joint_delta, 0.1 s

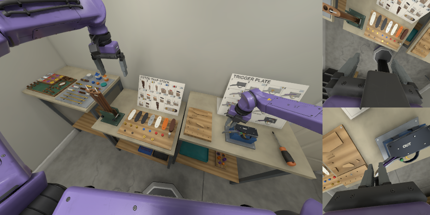R joints 127 60 36 101 82 80 34, 498 -361 983, -1 0 -100, -46 -89 1, 17. L joints 151 25 28 76 0 -105 52, 545 263 1257, 0 0 -100, 0 -100 0, 94. Torso joints 819. Base. Camera 127 7 1530, 64 6 -77, 9 -100 0

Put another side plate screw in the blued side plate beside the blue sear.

R481468512513515475263500 B500500500
